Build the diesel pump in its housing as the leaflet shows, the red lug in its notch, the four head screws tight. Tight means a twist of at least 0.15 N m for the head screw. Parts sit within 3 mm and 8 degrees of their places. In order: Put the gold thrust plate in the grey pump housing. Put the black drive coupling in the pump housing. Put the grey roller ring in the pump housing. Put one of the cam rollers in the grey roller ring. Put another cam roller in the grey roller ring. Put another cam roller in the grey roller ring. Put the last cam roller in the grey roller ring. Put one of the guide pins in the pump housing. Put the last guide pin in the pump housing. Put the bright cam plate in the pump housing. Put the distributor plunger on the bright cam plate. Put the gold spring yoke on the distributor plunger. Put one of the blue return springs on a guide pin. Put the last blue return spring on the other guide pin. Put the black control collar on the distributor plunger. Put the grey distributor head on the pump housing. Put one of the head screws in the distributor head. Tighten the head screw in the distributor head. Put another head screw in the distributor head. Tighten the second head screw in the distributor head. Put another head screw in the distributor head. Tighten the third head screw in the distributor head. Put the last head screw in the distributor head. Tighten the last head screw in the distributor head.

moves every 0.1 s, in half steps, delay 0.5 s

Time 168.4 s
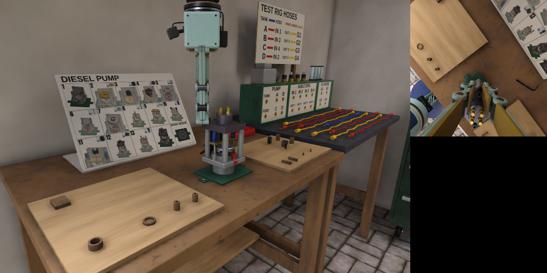C515 R497532420500600501502499600020e550363356

R486500478
R516500477
R536500491
R534500507
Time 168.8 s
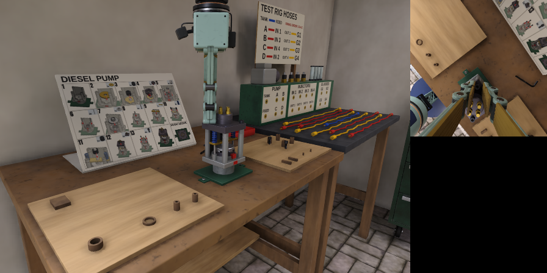C515 R500532422500600499502501600020e551363358

R515502521
R483502520
R463500508
R464502491
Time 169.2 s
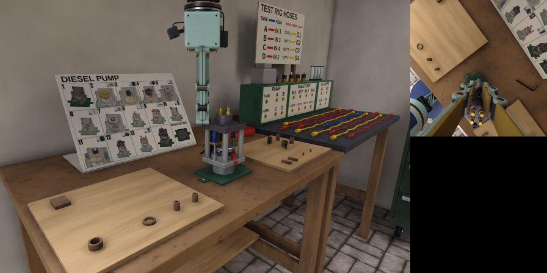C515 R496532420500600500502500600020e550363356

R488502479
R518500478
R536500491
R535500506
